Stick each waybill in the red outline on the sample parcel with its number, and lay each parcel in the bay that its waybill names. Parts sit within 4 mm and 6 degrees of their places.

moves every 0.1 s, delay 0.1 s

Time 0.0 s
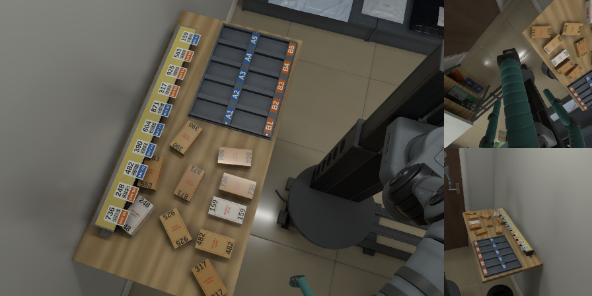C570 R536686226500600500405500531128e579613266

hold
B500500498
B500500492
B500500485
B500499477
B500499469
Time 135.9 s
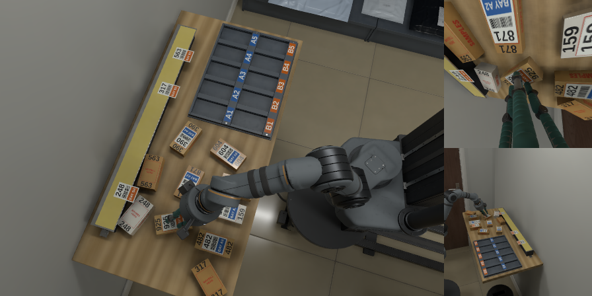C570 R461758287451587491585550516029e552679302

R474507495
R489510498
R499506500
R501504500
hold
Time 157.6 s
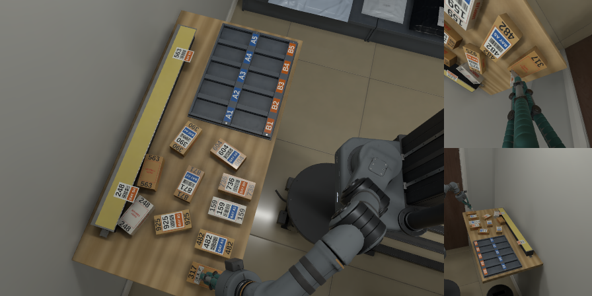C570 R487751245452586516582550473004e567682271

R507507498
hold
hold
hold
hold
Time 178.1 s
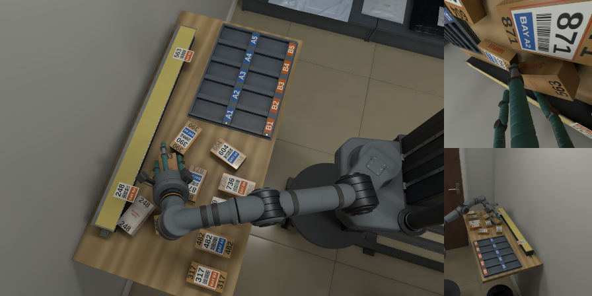C570 R452756336480559578515581443068e525720289

R497493495500483500500e532497494
R497496495500482501500
R497498497500481500500
R497498497500481500500
R497498496500481500500
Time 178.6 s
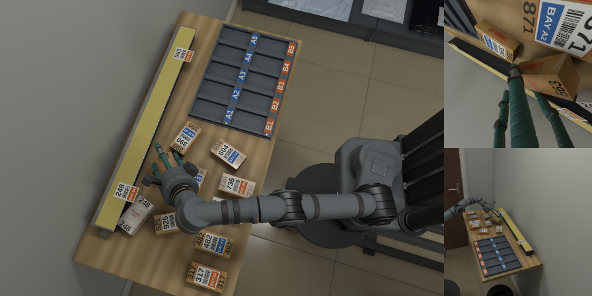C570 R450753335459559570530581449068e539719288

R497498496500482500500
R497498497500482500500
R497499497500481500500
R497498496500481500500
R497498495499481500500
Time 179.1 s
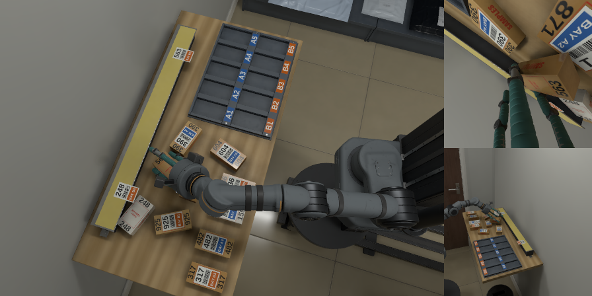C570 R448753332436558550546581465068e555715294

R497499495499481500500
R497499495500481500500
R497500494500481499500e511480515
R497500494500481499500e507476515
R497500496499481499500e503481517
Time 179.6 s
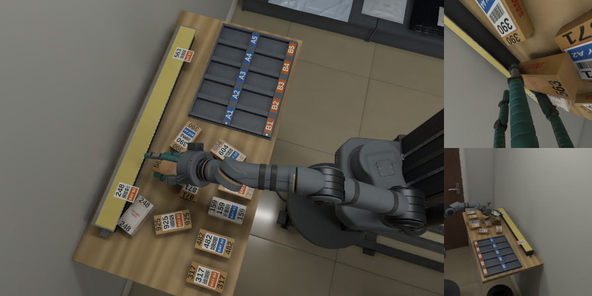C570 R447752329423559525556581483068e562706302

R498499497499482500500e500495518
R497500495500481500500
R497500492500480500500
R497500493499480500500
R497500494499480500500
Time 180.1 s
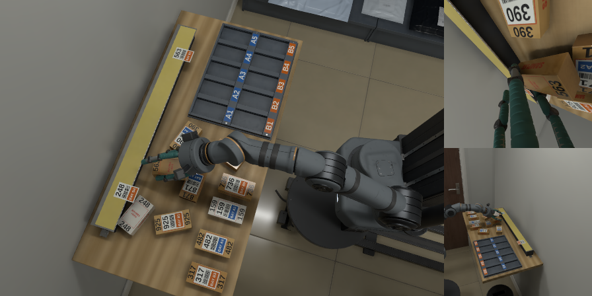C570 R445752327419559497559581502068e561709312

R497500494500480500500
R498501493500481500500
R498501493499481500500
R499501494499480500500
R499501495499480500500
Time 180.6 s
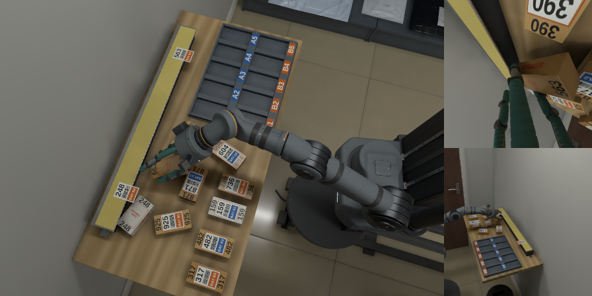C570 R444752324425558470554581522068e551714322

R499501495499481500500
R500502495500481499500
R500502496500481499500
R500502496500481500500
R500502497500481500500
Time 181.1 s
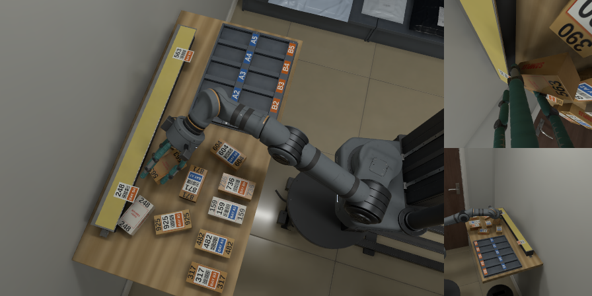C570 R444753321440559446544581540068e537717333

R499506496500485500500
R498511496499491500500
R499509496499496500500
hold
hold
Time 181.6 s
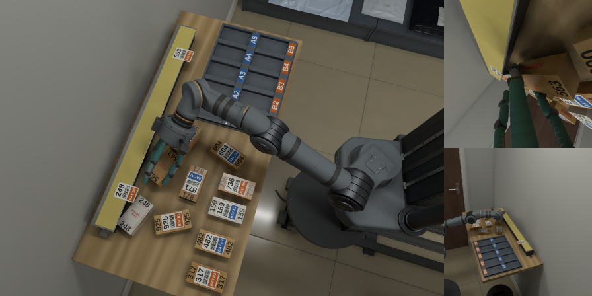C570 R443756320452558435535581547068e530719339

hold
hold
R499505500502507500500
R499510501504513501500
R501510500503511501500
